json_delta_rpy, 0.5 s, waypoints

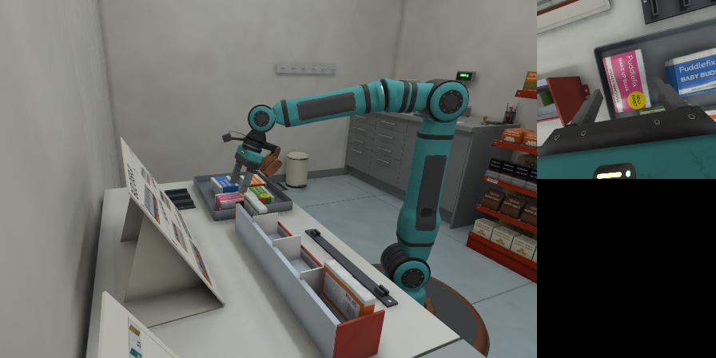R 519 -398 90, 32 -12 -94, -36 -93 0, 88. Base. Camera 1144 365 455, -67 -67 -33, -72 70 3

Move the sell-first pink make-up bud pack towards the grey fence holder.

{"arm": {"position": {"x": 0.6, "y": -1.8, "z": -21.6}, "rotation": {"roll": 0.0, "pitch": 0.1, "yaw": 0.1}}, "base": {"forward": 0.0, "left": 0.3, "turn_left": 0.0}}
